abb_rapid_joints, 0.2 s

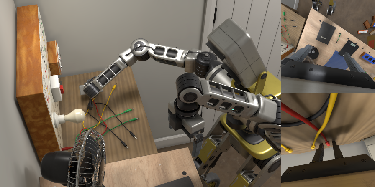R joints 89 57 -119 64 59 -87 124, 436 -619 16, -23 -72 -65, 95 -31 0, 28. L joints 151 12 -131 48 -33 115 -153, 437 162 472, 0 0 -100, 0 100 0, 110. Torso joints 359. Base. Camera 870 705 1367, -33 -61 -72, -87 50 -2
T_ROB_R: MoveAbsJ [89.1,57.5,-119.4,63.7,58.9,-86.7,123.8], vmax, fine, tool0;
T_ROB_R: g_MoveTo 28.3;
T_ROB_L: MoveAbsJ [150.6,11.8,-131.2,48.2,-32.6,115.2,-152.8], vmax, fine, tool0;
T_ROB_L: g_MoveTo 110.0;
Set_torso [359.0];
Set_base [0.0,0.0,0.0];

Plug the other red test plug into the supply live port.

T_ROB_R: g_MoveTo 0.3;
